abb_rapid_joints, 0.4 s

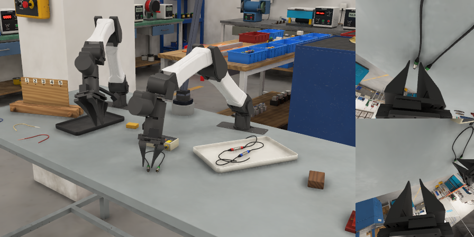R joints 23 26 85 35 82 20, 491 -71 86, 45 35 -82, -18 94 30, 24. L joints 12 50 58 53 97 44, 572 182 18, 35 4 -94, -52 84 -15, 24. Camera 1588 839 564, -83 -45 -31, -48 88 1
T_ROB_R: MoveAbsJ [23.5,26.1,85.3,34.6,81.8,19.7], vmax, fine, tool0;
T_ROB_R: g_MoveTo 23.6;
T_ROB_L: MoveAbsJ [11.8,49.7,57.5,53.4,96.6,44.0], vmax, fine, tool0;
T_ROB_L: g_MoveTo 23.6;

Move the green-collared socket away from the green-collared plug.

T_ROB_R: g_MoveTo 23.3;
T_ROB_L: MoveAbsJ [11.8,49.7,57.5,53.8,96.6,43.9], vmax, fine, tool0;
T_ROB_L: g_MoveTo 14.6;
